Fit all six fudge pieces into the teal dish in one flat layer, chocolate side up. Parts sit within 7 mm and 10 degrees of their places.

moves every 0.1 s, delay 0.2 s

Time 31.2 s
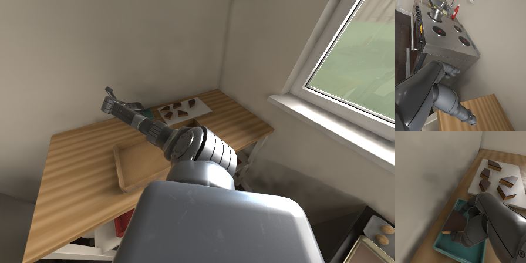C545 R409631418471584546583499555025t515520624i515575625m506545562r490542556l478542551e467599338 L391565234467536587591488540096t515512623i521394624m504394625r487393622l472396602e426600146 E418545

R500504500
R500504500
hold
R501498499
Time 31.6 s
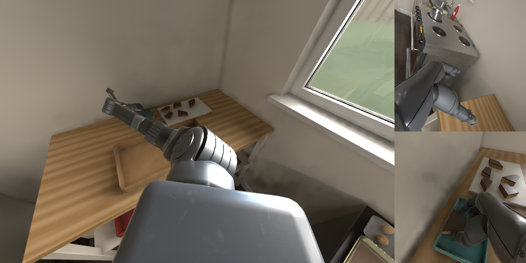C545 R409633418471584546583499555025t515520624i515575625m506545562r490542556l478542551e467599338 L391565234467536587591488540096t515512623i521394624m504394625r487393622l472396602e426600146 E418545

hold
hold
hold
hold
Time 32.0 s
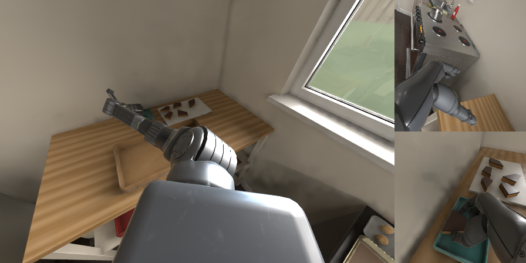C545 R409634419471584546583499555025t515520624i515575625m506545562r490542556l478542551e467599338 L391565234467536587591488540096t515512623i521394624m504394625r487393622l472396602e426600146 E418545

hold
Rt502514498i501487498
Rt501507499i500494499
Rt500499500i501500500
Ri500501500
Rt500498500i500501500
Rt500498500i500502500
Rt500497500i500503500
Rt500495500i500504500m500499505r500498503l500499501
Rm500498507r500498506l501498505
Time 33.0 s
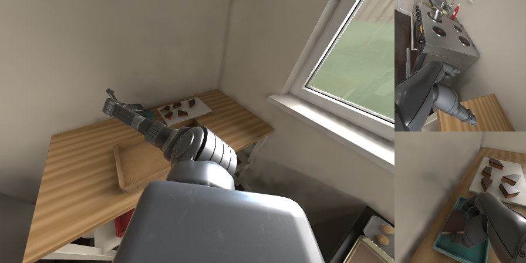C545 R409634419471584546583499555030t515517624i515578625m506545562r490542556l478542551e467599338 L391565234467536587591488540096t515512623i521394624m504394625r487393622l472396602e426600146 E418545

Rm500499508r500498506l500498504
Ri500499500m500500506r500500503l501498504
R500493499t500495500i500505500m500500504r500500502l501498503
R501484499t500493500i500507500m500500503r500500502
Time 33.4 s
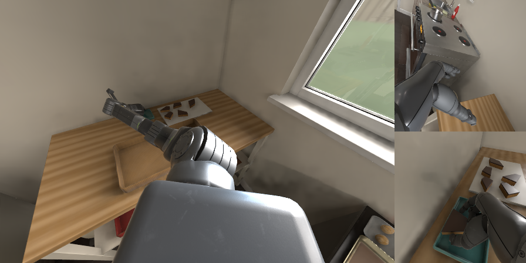C545 R409634419471584546583499555035t515513624i515581625m506543568r490540560l479540554e467599338 L391565234467536587591488540096t515512623i521394624m504394625r487393622l472396602e426600146 E418545

R509474499499498500500i500506500r500500502l500500502
R521468499497494498500r500500502
R537471499495491497500r500500502
R548479499494488495500l500501501
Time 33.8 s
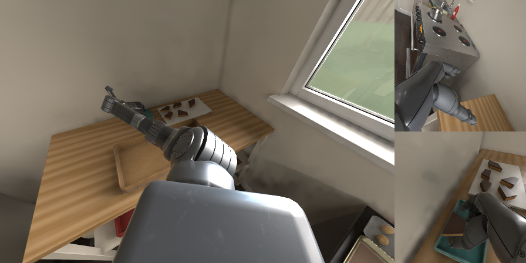C545 R409629418470584545583499556044t515507624i515587625m506543574r490540564l479538558e468599339 L391565234467536587591488540096t515512623i521394624m504394625r487393622l472396602e426600146 E418545

R554488499493486494500
R556493499493485493500
R555496498493485493500e561501510
R555497498494485493500
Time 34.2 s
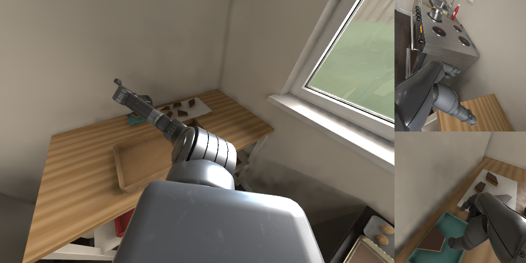C545 R423621418469588536575499566046t515505624i515588625m506543574r490540566l479539559e487602345 L391565234467536587591488540096t515512623i521394624m504394625r487393622l472396602e426600146 E418545

R554498498494485493500
R552500499495486492500
R542504499496489493500
R529509499497492495500
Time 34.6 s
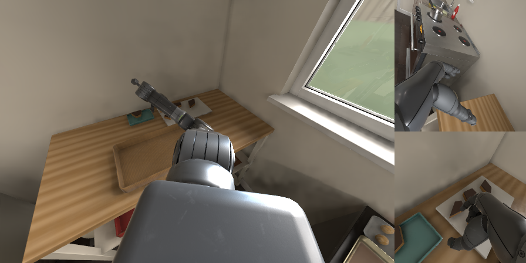C545 R448620416472594520558500582046t515505624i515588625m506543574r490540566l479539559e510603347 L391565234467536587591488540096t515512623i521394624m504394625r487393622l472396602e426600146 E418545

R515509499
R506505499
hold
hold
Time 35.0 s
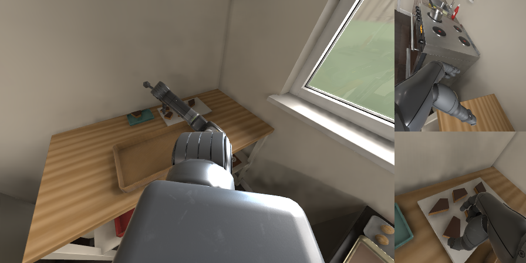C545 R460623416477596512547500588046t515505624i515588625m506543574r490540566l479539559e520605344 L391565234467536587591488540096t515512623i521394624m504394625r487393622l472396602e425600146 E418545

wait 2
R499499499
R498499499
hold
R499499499
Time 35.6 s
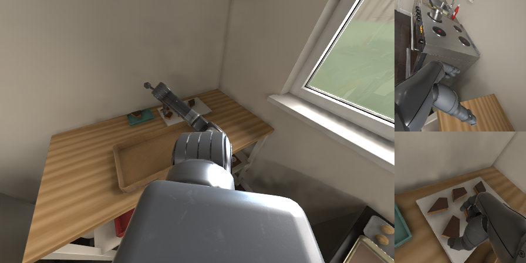C545 R461624416477596512547500588046t515505624i515588625m506543574r490540566l479539559e520605344 L391565234467536587591488540096t515512623i521394624m504394625r487393622l472396602e425600146 E418545

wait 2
R500503499500499500500
R500508499
R499513498
R499516498500500499500
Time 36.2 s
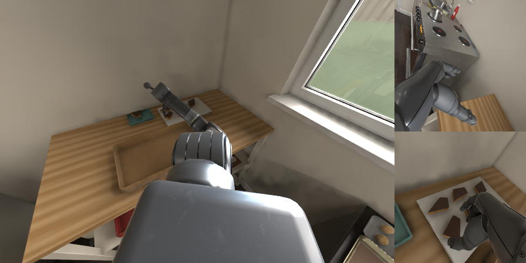C545 R461624416477596512547500588046t515505624i515588625m506543574r490540566l479539559e520605344 L391565234467536587591488540096t515512623i521394624m504394625r487393622l472396602e425600146 E418545

R499515498e503502497
R500510499
R500505500
hold
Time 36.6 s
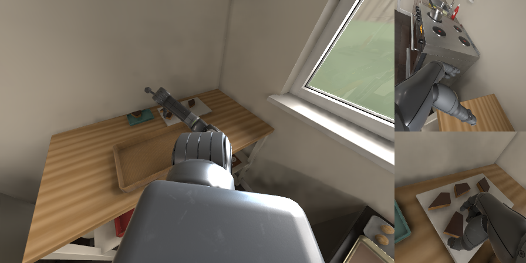C545 R461630416478597512547500588046t515505624i515588625m506543574r490540566l479539559e521607342 L391565234467536587591488540096t515512623i521394624m504394625r487393622l472396602e425600146 E418545

hold
Rt500503500i500497500
Rt500509500i500492500
Rt500512500i500488500
Rt500502500i500499500
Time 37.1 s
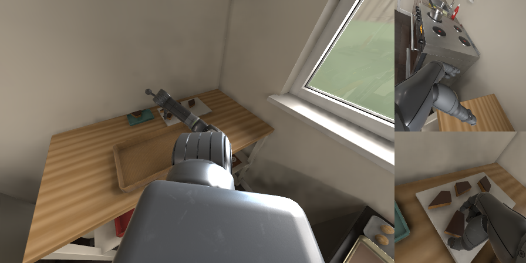C545 R461632416478597512547500588045t515506624i515587625m506543574r490540566l479539559e521607342 L391565234467536587591488540096t515512623i521394624m504394625r487393622l472396602e426600146 E418545

Rt501505500i501495500m500500499r500500499l500500499
Rt501510499i501490499m500500497r500500497l500500497
Rt501514498i501486498l501500497
R500496499m500500497r500500497
R500493499t501515498i501485498m500500497r500500497l501501498
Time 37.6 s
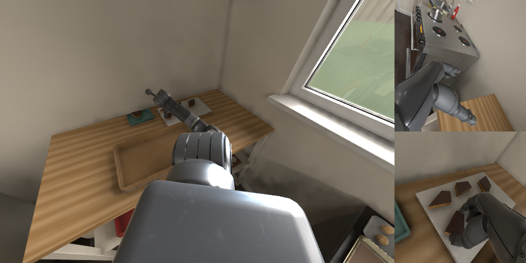C545 R461632416478597512547500588033t515514624i515580626m506543573r490540565l478539558e521607342 L391565234467536587591488540096t515512623i521394624m504394625r487393622l472396602e426600146 E418545

R499487499m500500497l501501498
R499483499m500500497r500500497l500500498
R500482499m500500497r500500497l500500498
R500485499
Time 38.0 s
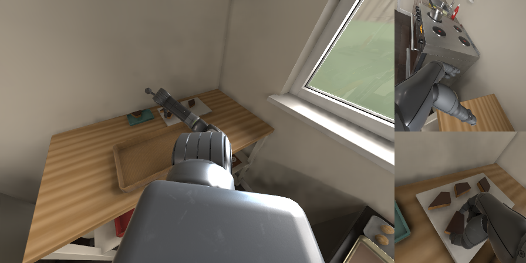C545 R461630416478597512547500588031t515515624i515578625m506543569r490540561l479540555e521607342 L391565234467536587591488540096t515512623i521394624m504394625r487393622l472396602e426600146 E418545

R500491499m500500497r500501498l500501498
hold
hold
R495492499500497500500m500501498r499501499l500501499
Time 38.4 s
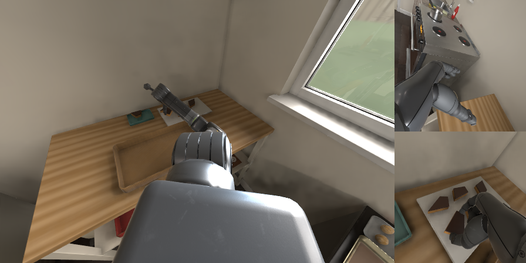C545 R461625416478597512547500588031t515515624i515578625m506543566r490540558l479540553e520605344 L391565234467536587591488540096t515512623i521394624m504394625r487393622l472396602e426600146 E418545

R489487499500494500500
R479486498500490500500
R472490497500486500500m500501500r500501499
R467494498500482500500e492490509
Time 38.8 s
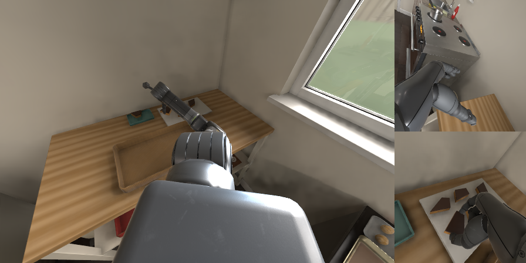C545 R459622416477597511543500590031t515515624i515578625m506544563r490541557l478541551e520604345 L391565234467536587591488540096t515512623i521394624m504394625r487393622l472396602e425600146 E418545

R465496498500481500500e492490509
R464498498500481501500e490491508
R464498497500481501500e488492507
R463498497501481501500e487491507
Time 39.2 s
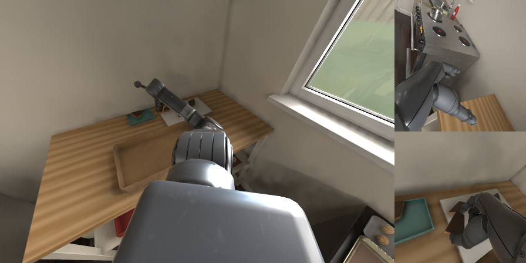C545 R447620415476597506522500597032t515515624i515578625m506545563r490542556l478542551e516600348 L391565234467536587591488540096t515512623i521394624m504394625r487393622l472396602e426600146 E418545

R463499497501481501500
R464499497500481501500
R463498497500480500500
R463498497500480500500
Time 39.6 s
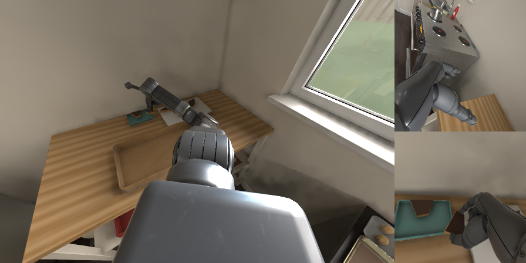C545 R432620414475597499497500600032t515515624i515578625m506545563r490542556l478542551e511597351 L391565234467536587591488540096t515512623i521394624m504394625r487393622l472396602e426600146 E418545

R463498498500481501500
R463499497500481501500
R463499497500481501500
R464502497500481501500
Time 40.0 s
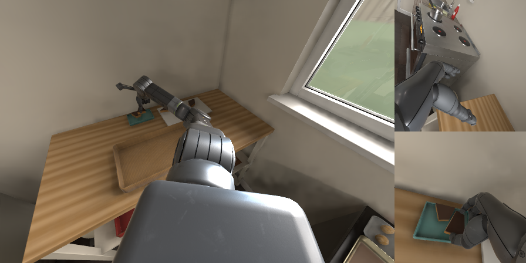C545 R418620413476597492470500595032t515515624i515578625m506545563r490542556l478542551e503593354 L391565234467536587591488540096t515512623i521394624m504394625r487393622l472396602e426600146 E418545

R467506497501483501500
R475511497501487501500
R484514497500492501500
R493510498500496500500
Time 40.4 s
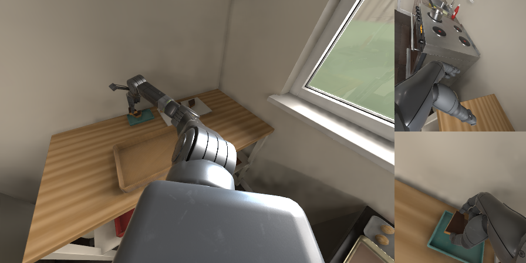C545 R406621413478597487450501586032t515515624i515578625m506545563r490542556l478542551e490590353 L391565234467536587591488540096t515512623i521394624m504394625r487393622l472396602e426600146 E418545

hold
hold
hold
Rt500515498r500501499
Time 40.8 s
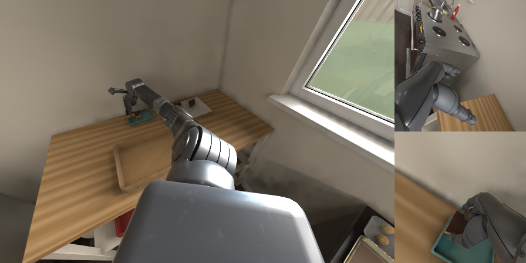C545 R400625418480597484440500580032t515515624i515578625m506545563r490542556l478542551e486590358 L394565239466536587590488541096t515512623i521394624m504394625r487393622l472396602e430600151 E418545

hold
R501497499
hold
hold
hold
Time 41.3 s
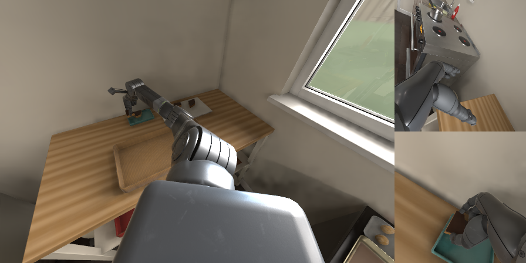C545 R400626412479597485441500581031t514515624i515578625m506545563r490543556l478542551e486591352 L391565234467536587591488540096t515512623i521394624m504394625r487393622l472396602e426600146 E418545

R501499499
R502501499
R502503498
R501504498501500500500
R501505498
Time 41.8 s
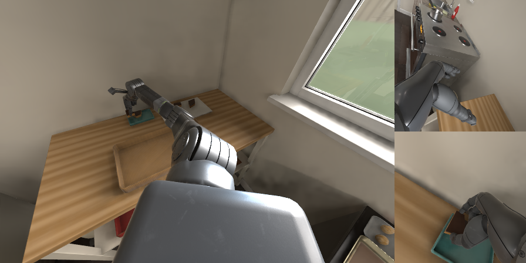C545 R400626412479597485441500581031t514515624i515578625m506545563r490543556l478542551e486591352 L391565234467536587591488540096t515512623i521394624m504394625r487393622l472396602e426600146 E418545

R501504499
R501504500
R501504500
R501504500
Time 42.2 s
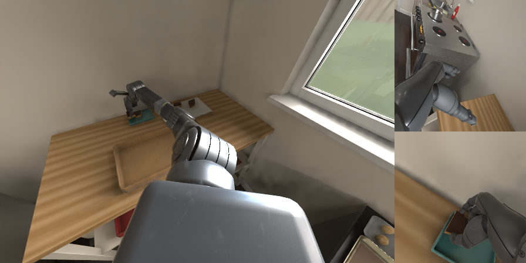C545 R400628412480597486441500581031t514515624i515578625m506545563r490543556l478542551e486592352 L391565234467536587591488540096t515512623i521394624m504394625r487393622l472396602e426600146 E418545

R501504500
R499503500
R497502500
R498503500
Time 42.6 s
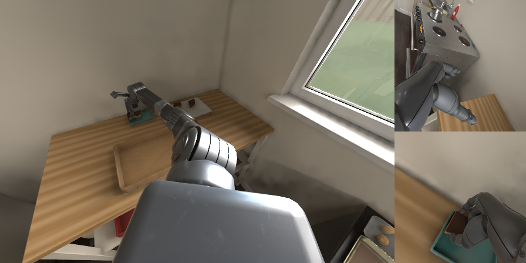C545 R401630413480597485441500581031t514515624i515578625m506545563r490543556l478542551e486592351 L391565234467536587591488540096t515512623i521394624m504394625r487393622l472396602e426600146 E418545

R500504500
hold
R501500499
hold
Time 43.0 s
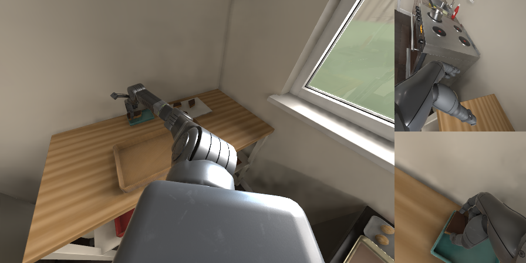C545 R400632413480597485441500581031t514515624i515578625m506545563r490543556l478542551e485592351 L391565234467536587591488540096t515512623i521394624m504394625r487393622l472396602e426600146 E418545

hold
Rt501512499i501489499
Rt500504500i500496500
Rt500499500i500501500
Rt500499500i500501500
Rt500498500i500501500
Rt500498500i500502500
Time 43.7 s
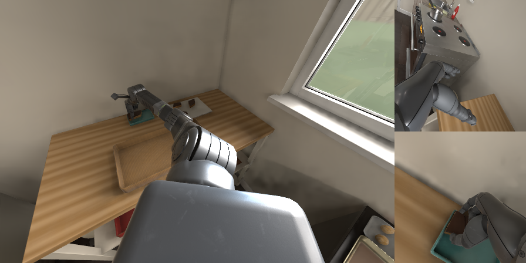C545 R400633413480597486441500581033t514514624i515579625m506545563r490543556l478542551e485593351 L391565234467536587591488540096t515512623i521394624m504394625r487393622l472396602e426600146 E418545

Rt500495500i500504500m500500501r500500501l500500501
Rt501496500i501505500m500499505r500498504l500499504
Ri500503500m500500506r500499504l500499503
Rm500500506r500498506l501498505
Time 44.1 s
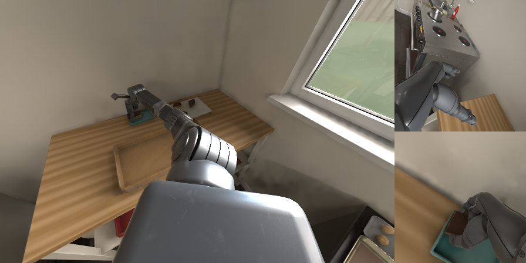C545 R400633413480597486441500581039t514510624i515583625m506545564r490543556l478542551e485593351 L391565234467536587591488540096t515512623i521394624m504394625r487393622l472396602e426600146 E418545

R500497499t501503500i500498500m500499507r500499507l501498506
R500490499t500505500i500495500
R502481500500501500500t500505500
R513472505499502502500t500504500i500495500
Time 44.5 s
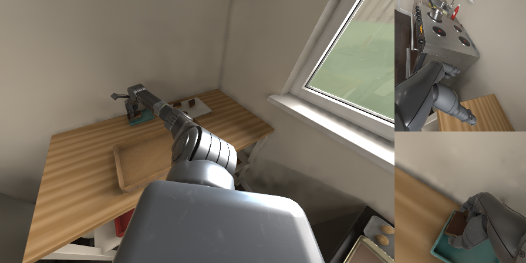C545 R400632413480597485441500581039t515510624i515584625m506544572r490540564l479539558e485593351 L391565234467536587591488540096t515512623i521394624m504394625r487393622l472396602e426600146 E418545

R527470511498503503500t500502500
R541476517497505504500t500507499i500493499m500500498r500500498l500501498
R548484521496506505500t500499500i500499500m500500501r500499500l500501500
R552492523496507505500t500499500i500501500m500500501r500500501
